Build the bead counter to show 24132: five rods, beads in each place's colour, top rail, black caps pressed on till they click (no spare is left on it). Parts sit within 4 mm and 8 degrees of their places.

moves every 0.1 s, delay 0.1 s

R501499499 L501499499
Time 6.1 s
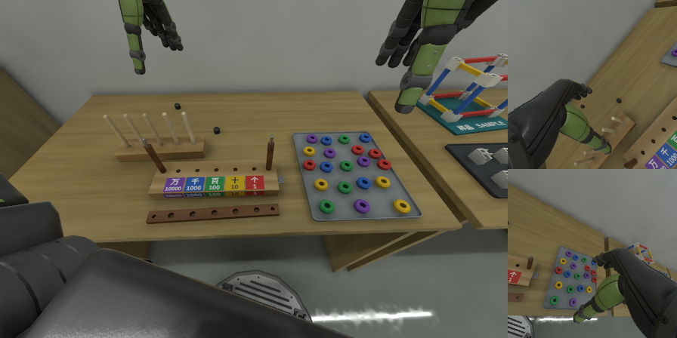C552 R541518306499600500529500596096t515488623i521606624m504606625r487607622l472604602e601491252 L453528348500600501471500404096t515512623i521394624m504394625r487393622l472396602e388522299

B498503505
B491509519
B483517536
B476524551
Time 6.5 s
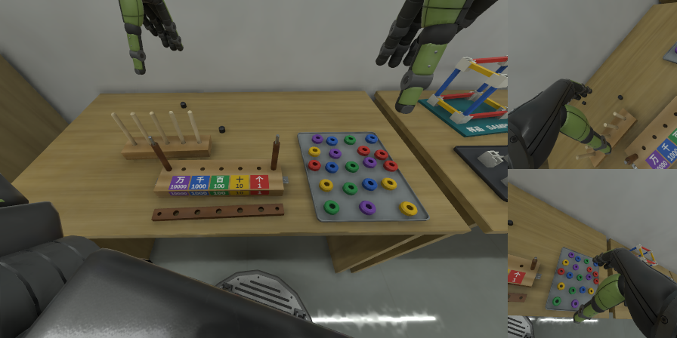C552 R541519306499600500529500596096t515488623i521606624m504606625r487607622l472604602e601491250 L453528347499600500471500404096t515512623i521394624m504394625r487393622l472396602e389522301

B471529560
B468530564
B470529561
B474525553
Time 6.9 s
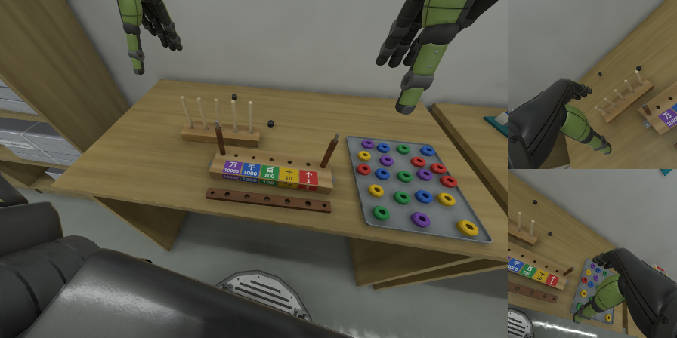C552 R541518305500600500529500596096t515488623i521606624m504606625r487607622l472604602e605491250 L453528347500600500471501404096t515512623i521394624m504394625r487393622l472396602e393522303

B481519541
B489511525
hold
hold
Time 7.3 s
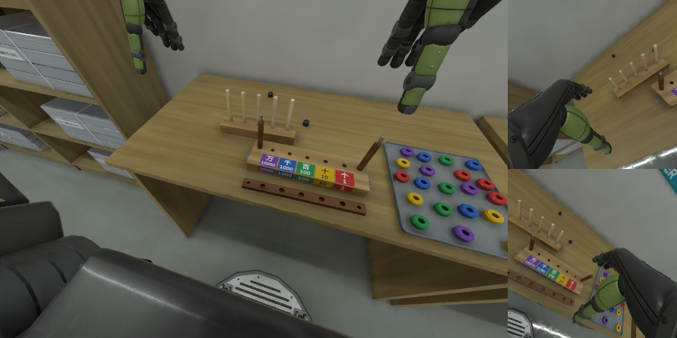C552 R541518305500600501529499596096t515488623i521606624m504606625r487607622l472604602e603491252 L454527347500600501471501404096t515512623i521394624m504394625r487393622l472396602e390522301

hold
hold
hold
hold
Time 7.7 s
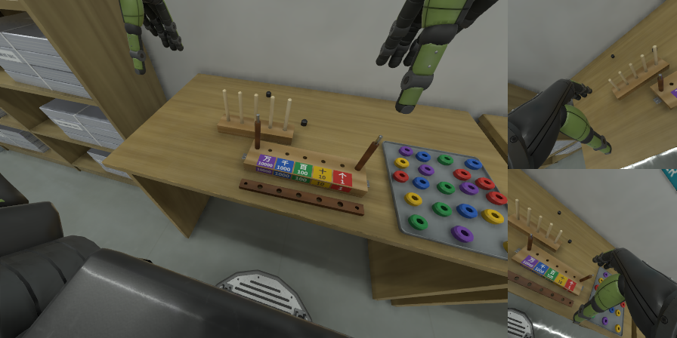C552 R541518306499600500529500596096t515488623i521606624m504606625r487607622l472604602e601491251 L453528347500600500471500404096t515512623i521394624m504394625r487393622l472396602e388522299

hold
hold
hold
R501500499500500501500
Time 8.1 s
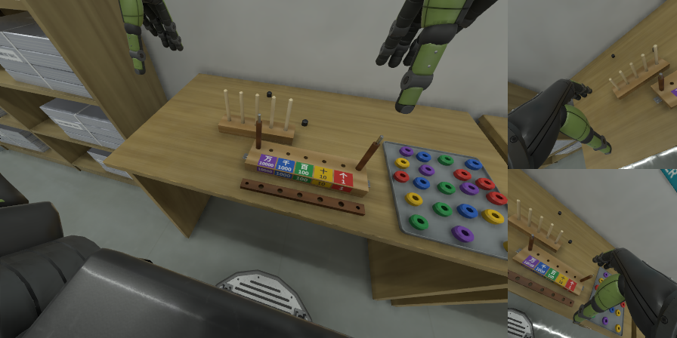C552 R541518306499600500529500596096t515488623i521606624m504606625r487607622l472604602e601491252 L453528347500600500471500404096t515512623i521394624m504394625r487393622l472396602e388522299

R499501500499500504500
R497503501498501508500
R495504502496502513500
R493505502494503518500
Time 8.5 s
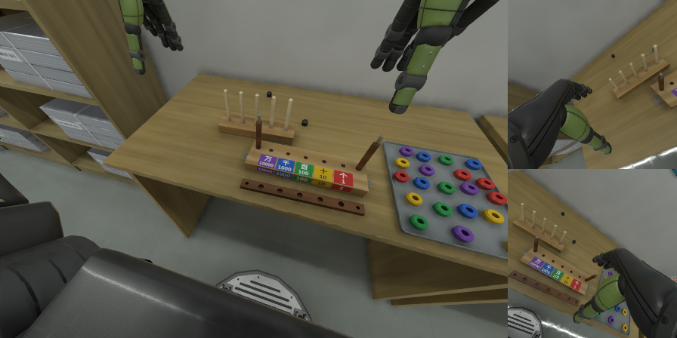C552 R539519306491600498530505595096t515488623i521606624m504606625r487607622l472604602e602492252 L453528348500600500471500404096t515512623i521394624m504394625r487393622l472396602e388522300

R492505502493504522500e513514502
R490504503492506527500e515517501
R489501505489508532500e517522502
R490497507487510536500e519526502
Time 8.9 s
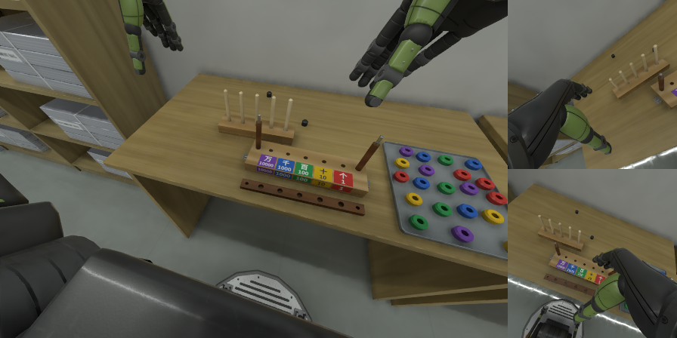C552 R533521307455589489531527591096t515488623i521606624m504606625r487607622l472604602e608499253 L453528347500600500471500404096t515512623i521394624m504394625r487393622l472396602e388522299

R493491509484513540500e520529500
R498485512482516543500e521532497
R506480518479518547500e521534494
R517475524476521550500e521536491
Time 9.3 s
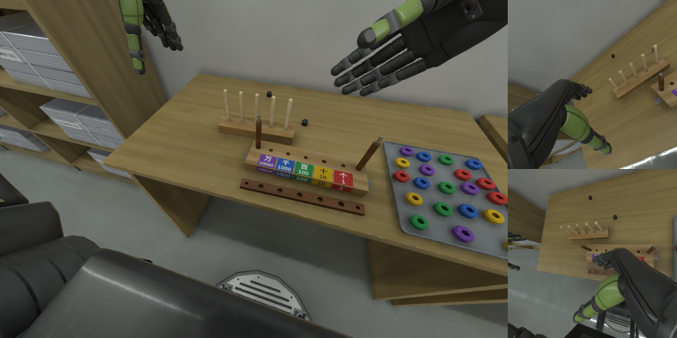C552 R529514312410541486519565574096t515488623i521606624m504606625r487607622l472604602e616511254 L453528347500600500471500404096t515512623i521394624m504394625r487393622l472396602e388522299

R532473531473524552500
R549474538470526555500
R569480543468527557500
R589491546466529559500
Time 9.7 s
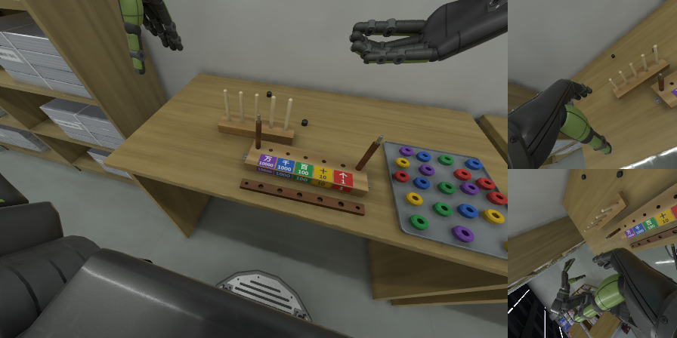C552 R546500329410462522473588539096t515488623i521606624m504606625r487607622l472604602e625527248 L453528347500600500471500404096t515512623i521394624m504394625r487393622l472396602e388522299

R608507544465531562500
R625525537466532564500
R628532525470531563500
R612521513478528560500
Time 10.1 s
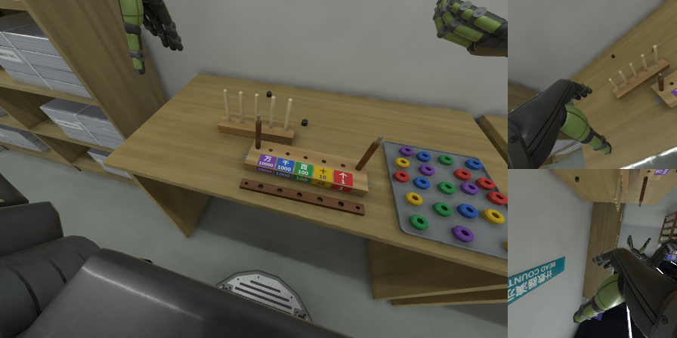C552 R599505349490437577417548528096t515488623i521606624m504606625r487607622l472604602e630542235 L453527347500600500471500404096t515512623i521394624m504394625r487393622l472396602e388522299

R588504504486525556500
R570497500490522553500
R561502496492520552500
R553512491492518552500e500496497
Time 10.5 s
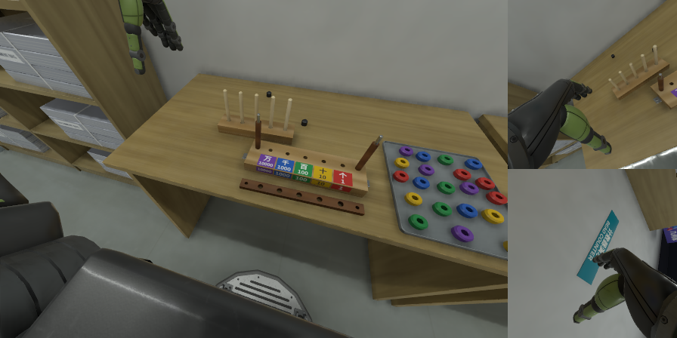C552 R640510351558478579419481555096t515488623i521606624m504606625r487607622l472604602e631544228 L453527348500600500471500404096t515512623i521394624m504394625r487393622l472396602e388522300

R544522487490517552500e500498498
R533529485489515551500
R520531484489514548500
R508524485488512542500
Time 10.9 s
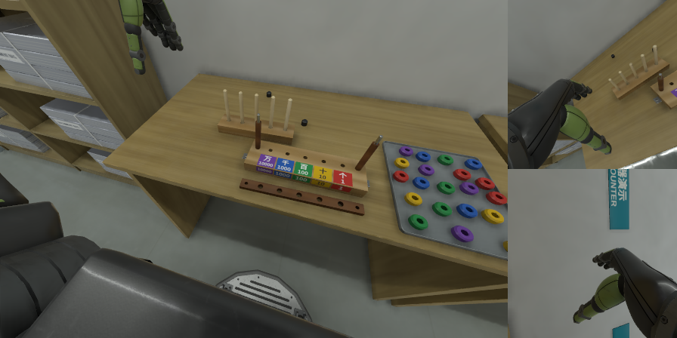C552 R658525345567542561467443576096t515488623i521606624m504606625r487607622l472604602e631543227 L453527347500600500471500404096t515512623i521394624m504394625r487393622l472396602e388522300

R495511490486506534500
R483498494486500527500
R472491495486495522500
R465488493486490520500
